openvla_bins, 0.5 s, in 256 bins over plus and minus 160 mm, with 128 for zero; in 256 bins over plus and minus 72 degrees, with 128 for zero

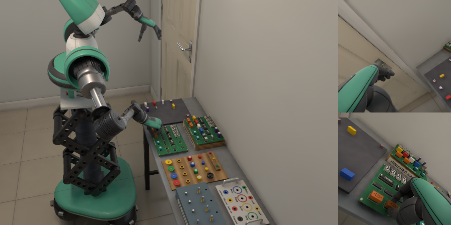R -73 116 1700, 5 79 61, 97 -19 16, 0, tips 15 36 124, 16 57 125, 7 45 63, -10 42 57, -22 41 52. L -113 -426 1816, -2 81 59, -96 14 -23, 96, tips 15 12 123, 21 -106 124, 4 -106 125, -13 -107 122, -28 -104 102. Base. Camera 1119, 2 -81 -59

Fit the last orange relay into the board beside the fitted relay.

127 134 132 128 128 128 0 128 130 126 128 126 126 128 128 128 128 129 128 128 129 127 128 128 128 128 128 128 255 128 128 128 128 128 128 128 128 128 128 128 128 128 128 128 128 128 128
